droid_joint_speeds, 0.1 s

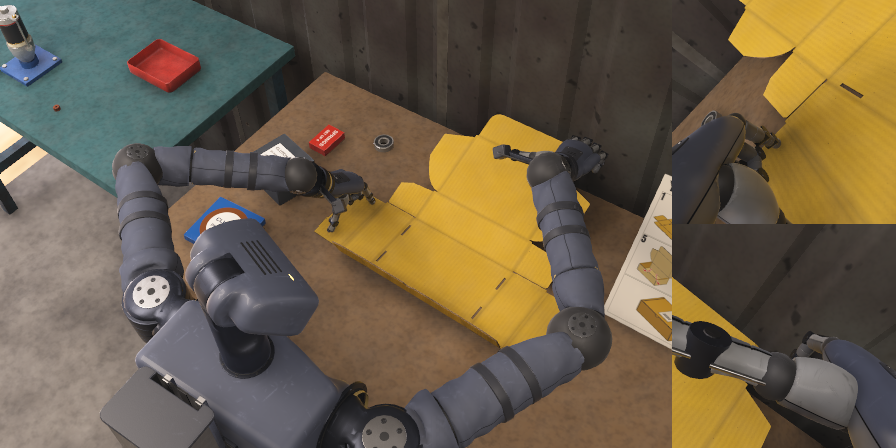R joints 94 30 -89 69 56 -55 48, 767 -180 167, 26 0 -96, 96 2 26, 66, tips 122 1 31, 23 80 105, 5 84 111, -13 79 106, -32 68 91. L joints 93 54 -108 107 57 -47 53, 574 210 12, 3 -1 -100, -96 27 -3, 72, tips 12 15 122, 14 -100 125, 7 -44 67, -10 -42 59, -22 -41 54. Torso joints 555. Base. Camera -309 -531 1370, 47 43 -77, 58 -81 -9

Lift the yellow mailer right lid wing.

[0.00, 0.00, 0.00, 0.00, 0.00, 0.00, 0.00, 0.31, 0.000, 0.000, 0.000, 0.000, 0.000, 0.000, 0.000, 0.000, 0.000, 0.000, 0.000, 0.000, 0.000, 0.000, 0.000, 0.00, 0.00, 0.00, 0.00, 0.00, 0.00, 0.00, 0.41, 0.000, 0.000, 0.000, 0.000, 0.000, 0.000, 0.000, 0.000, 0.000, 0.000, 0.000, 0.000, 0.000, 0.000, 0.000, 0.000, 0.000, 0.000, 0.00]
